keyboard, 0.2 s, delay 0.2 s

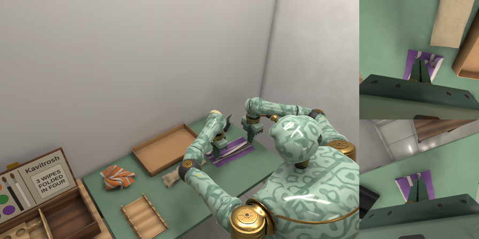R 329 1037 1083, 1 100 -5, 50 -5 -86, 2. L 142 1039 977, 3 100 -3, -50 5 86, 2. Base. Camera 1087, -2 64 77, 100 4 0

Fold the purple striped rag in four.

R> d1 f9 s3 x2 L> d2 f10 s3 i1 x2
